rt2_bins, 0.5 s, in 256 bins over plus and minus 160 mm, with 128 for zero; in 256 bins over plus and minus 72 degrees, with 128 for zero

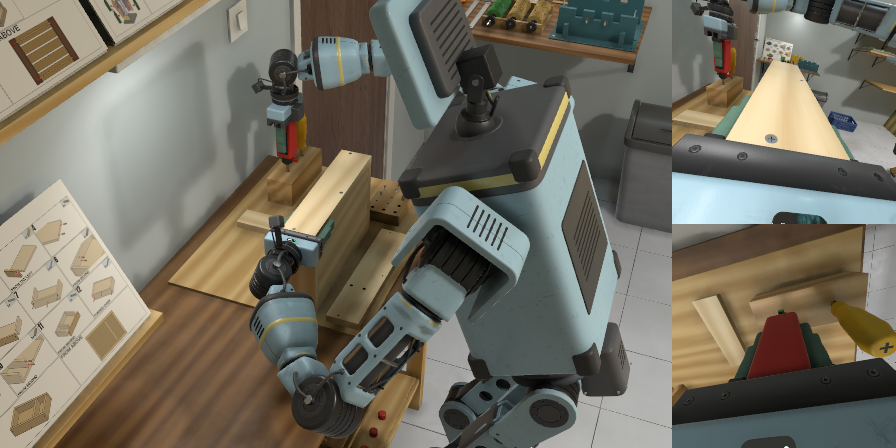R 638 -329 162, 0 0 -100, -2 -100 0, 42. L 424 7 197, 0 -100 0, -100 0 -1, 75. Base. Camera -193 1407 1281, 30 -76 -58, -93 -37 0

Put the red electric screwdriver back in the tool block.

0 128 128 127 128 128 128 93 128 128 128 128 128 128 42 128 128 128
